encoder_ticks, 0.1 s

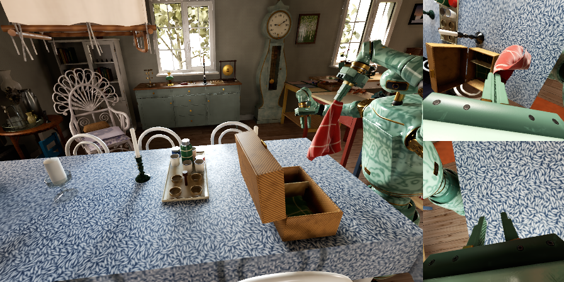R joints 76 50 -36 112 155 -135 5, 469 -211 178, -12 44 -89, 96 27 0, 31. L joints 165 25 -96 96 164 -127 39, 453 108 444, 42 11 -90, -87 -23 -43, 1. Torso joints 177. Base. Camera 857 1073 683, 16 -88 -44, -99 -17 -3
2917,2619,1637,3325,3806,517,2101,31,3928,2331,957,3139,3917,604,2493,1,177,0,0,2048

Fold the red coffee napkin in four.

2916,2620,1637,3326,3807,517,2101,31,3928,2331,957,3139,3917,604,2494,0,177,0,0,2048
